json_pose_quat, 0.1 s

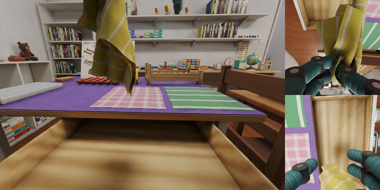R 435 -52 1039, 0 1 -100, -100 0 0, 40, tips 0 -29 145, 12 28 146, -12 28 146. L 422 95 1064, 0 -70 -71, 100 1 -1, 0, tips 0 7 146, 12 -2 147, -12 -2 147. Base. Head 3 17. Camera 186 5 935, 95 5 -30, 5 -100 0
{"right": {"position": [0.435, -0.052, 1.039], "rotation": [0.003, -0.708, 0.706, 0.005], "gripper": 0.040, "thumb": [0.000, -0.029, 0.145], "index": [0.012, 0.028, 0.146], "middle": [-0.012, 0.028, 0.146]}, "left": {"position": [0.422, 0.095, 1.064], "rotation": [0.267, 0.648, 0.660, -0.270], "gripper": 0.000, "thumb": [0.000, 0.007, 0.146], "index": [0.012, -0.002, 0.147], "middle": [-0.012, -0.002, 0.147]}, "base": [0.000, 0.000, 0.000], "head": [0.050, 0.300]}

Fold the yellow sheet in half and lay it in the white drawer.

{"right": {"position": [0.434, -0.077, 1.038], "rotation": [0.030, -0.705, 0.708, 0.031], "gripper": 0.041, "index": [0.012, 0.029, 0.147], "middle": [-0.012, 0.029, 0.147]}, "left": {"position": [0.422, 0.092, 1.077], "rotation": [0.268, 0.652, 0.657, -0.269], "thumb": [0.000, -0.021, 0.128], "index": [0.012, 0.021, 0.134], "middle": [-0.012, 0.021, 0.134]}}
